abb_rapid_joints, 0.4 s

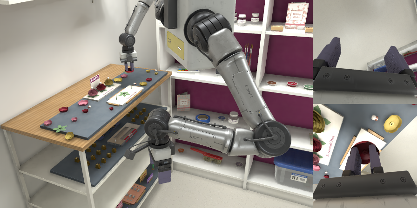R joints 27 107 -82 119 74 -36 -69, 191 -564 140, 0 -1 -100, -100 -1 0, 21. L joints -22 44 1 132 42 -101 28, 266 363 112, 0 0 -100, 0 -100 0, 94. Torso joints 549. Base. Camera 462 1119 742, -22 -87 -45, -96 27 -4
T_ROB_R: MoveAbsJ [26.7,107.1,-81.9,119.2,74.2,-35.9,-68.6], vmax, fine, tool0;
T_ROB_R: g_MoveTo 20.7;
T_ROB_L: MoveAbsJ [-21.6,44.2,1.3,132.5,41.9,-100.9,27.9], vmax, fine, tool0;
T_ROB_L: g_MoveTo 94.0;
Set_torso [549.0];
Set_base [0.0,0.0,0.0];

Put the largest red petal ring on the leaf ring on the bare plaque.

T_ROB_R: MoveAbsJ [27.7,98.8,-74.9,126.9,64.2,-48.7,-61.8], vmax, fine, tool0;
T_ROB_R: g_MoveTo 22.0;
